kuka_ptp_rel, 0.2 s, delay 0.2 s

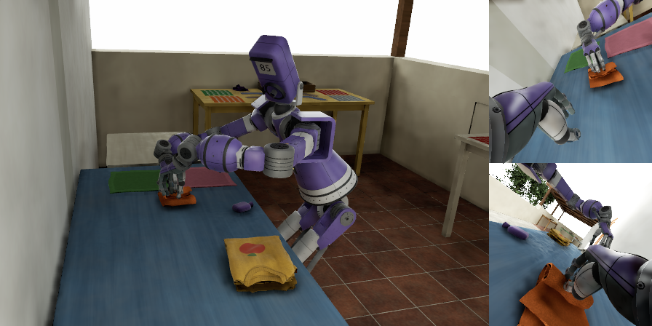R joints 82 37 -55 75 123 -72 -81, 518 -66 849, -7 48 -88, -12 87 48, 0, tips 17 42 122, 25 58 126, 3 57 125, -13 50 122. L joints 121 56 -91 95 105 -56 -24, 560 184 943, 0 0 -100, -53 85 0, 30, tips 15 -24 124, 21 -69 126, 4 -70 125, -13 -70 122. Torso joints 373. Base. Camera 735 1627 1560, -27 -91 -32, -96 27 5

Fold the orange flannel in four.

R: PTP_REL {A1 -0.26, A2 -0.04, A3 0.22, A4 -0.81, A5 0.21, A6 -0.51, A7 -0.78}
L: PTP_REL {A1 0.01, A2 -0.51, A3 0.04, A4 0.16, A5 -0.45, A6 0.11, A7 0.80}
L: GRIP(30.4)
